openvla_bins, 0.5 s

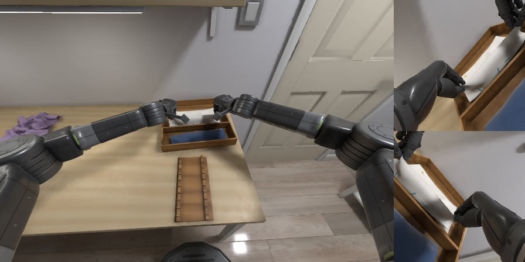R 101 -93 686, -6 38 92, -43 -85 32, 0, tips 15 40 125, 21 53 126, 4 49 127, -12 47 122, -28 49 110. L -118 -72 664, -6 38 92, -19 90 -38, 0, tips 14 -38 125, 23 -50 126, 3 -50 126, -12 -47 122, -28 -49 109. Base. Head -3 36. Camera 498, 1 -69 -72

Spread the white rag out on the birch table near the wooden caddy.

128 127 134 128 128 128 0 128 128 128 128 128 128 128 128 128 128 128 128 128 128 128 127 126 134 128 128 128 0 128 128 128 128 128 128 128 128 128 128 128 128 128 128 128 128 128 128 128 128
